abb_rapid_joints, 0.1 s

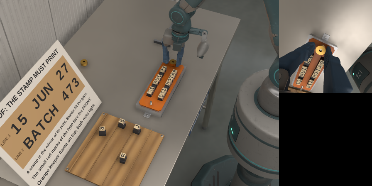R joints 28 24 127 0 28 -108, 400 -194 54, 0 0 -100, -98 17 0, 32. Torso joints 180. Base. Camera 446 913 1129, 6 -65 -76, -100 -10 0
MoveAbsJ [27.7,23.6,127.5,0.1,28.5,-107.8], vmax, fine, tool0;
g_MoveTo 32.0;
Set_torso [180.2];
Set_base [0.0,0.0,0.0];

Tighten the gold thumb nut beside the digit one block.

MoveAbsJ [27.7,24.4,127.4,0.1,27.9,-107.7], vmax, fine, tool0;
Set_base [0.2,0.1,0.0];
